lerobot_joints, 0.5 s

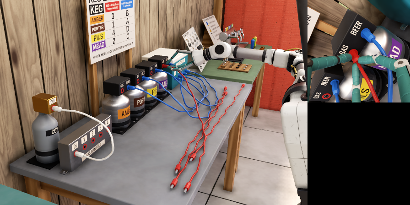R joints 122 82 -106 84 -74 25 -16, 806 -498 185, 91 14 -40, -39 -6 -92, 12, tips 0 -22 199, 7 1 197, -8 -2 197. Torso joints 160. Base. Camera 35 956 643, 48 -80 -37, -86 -51 0
{"j1.pos": 122.4, "j2.pos": 81.6, "j3.pos": -105.7, "j4.pos": 84.1, "j5.pos": -74.0, "j6.pos": 25.2, "j7.pos": -15.6, "grip.pos": 7, "thumb_x.pos": 0.0, "thumb_y.pos": -21.9, "thumb_z.pos": 199.4, "index_x.pos": 7.1, "index_y.pos": 1.1, "index_z.pos": 196.7, "middle_x.pos": -8.2, "middle_y.pos": -1.6, "middle_z.pos": 197.0, "t1.pos": 159.5, "forward.pos": 0.0, "left.pos": 0.0, "turn_left.pos": 0.0}

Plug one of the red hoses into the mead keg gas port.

{"j1.pos": 122.6, "j2.pos": 82.4, "j3.pos": -105.6, "j4.pos": 84.8, "j5.pos": -74.3, "j6.pos": 25.5, "j7.pos": -15.3, "grip.pos": 23, "thumb_x.pos": 0.0, "thumb_y.pos": -21.7, "thumb_z.pos": 199.4, "index_x.pos": 26.6, "index_y.pos": 18.0, "index_z.pos": 200.6, "middle_x.pos": -20.9, "middle_y.pos": 13.0, "middle_z.pos": 200.1, "t1.pos": 159.6, "forward.pos": -0.3, "left.pos": 0.0, "turn_left.pos": 0.0}
